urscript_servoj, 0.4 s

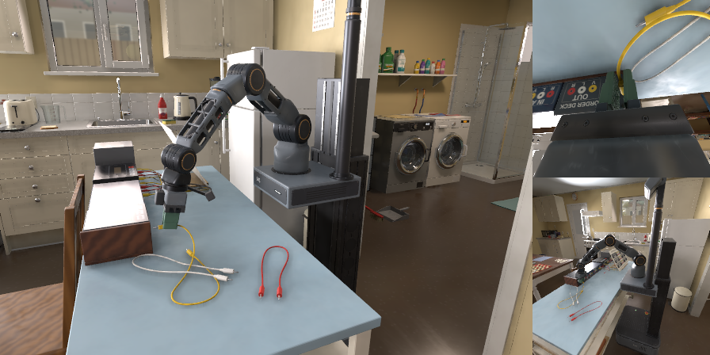R joints -25 49 85 -9 37 34, 575 224 80, 20 -1 -98, 3 100 0, 11. Torso joints 527. Base. Camera 704 1126 472, -41 -87 -28, -90 43 1
servoj([-0.4404, 0.8544, 1.4752, -0.1564, 0.6420, 0.5897])
rq_move(226)
set_torso([0.527])
set_base([0.000, 0.000, 0.0000])

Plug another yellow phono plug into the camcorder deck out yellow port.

servoj([-0.3866, 0.8175, 1.5531, -0.1502, 0.5961, 0.5364])
rq_move(255)
